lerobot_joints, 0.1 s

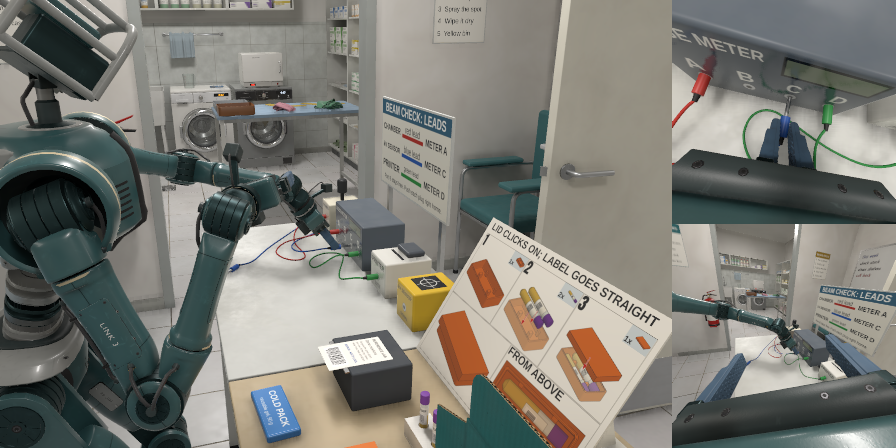R joints 19 13 9 140 -98 82 -36, 370 -91 337, 38 92 -7, 89 -34 31, 110. L joints 62 48 -73 85 -131 56 43, 623 287 52, 58 -1 -82, 0 -100 1, 12. Torso joints 404. Base. Camera 221 -1064 611, 27 90 -33, 96 -29 -1
{"right_j1.pos": 18.7, "right_j2.pos": 12.6, "right_j3.pos": 8.7, "right_j4.pos": 139.6, "right_j5.pos": -97.5, "right_j6.pos": 82.2, "right_j7.pos": -36.5, "right_grip.pos": 100, "left_j1.pos": 61.8, "left_j2.pos": 47.7, "left_j3.pos": -72.8, "left_j4.pos": 84.8, "left_j5.pos": -131.1, "left_j6.pos": 56.0, "left_j7.pos": 43.4, "left_grip.pos": 11, "t1.pos": 403.9, "forward.pos": 0.0, "left.pos": 0.0, "turn_left.pos": 0.0}

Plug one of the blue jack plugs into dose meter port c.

{"right_j1.pos": 18.7, "right_j2.pos": 12.6, "right_j3.pos": 8.7, "right_j4.pos": 139.6, "right_j5.pos": -97.5, "right_j6.pos": 82.2, "right_j7.pos": -36.5, "right_grip.pos": 100, "left_j1.pos": 61.9, "left_j2.pos": 47.0, "left_j3.pos": -72.8, "left_j4.pos": 83.7, "left_j5.pos": -131.3, "left_j6.pos": 55.5, "left_j7.pos": 43.0, "left_grip.pos": 0, "t1.pos": 403.9, "forward.pos": 0.0, "left.pos": 0.0, "turn_left.pos": 0.0}
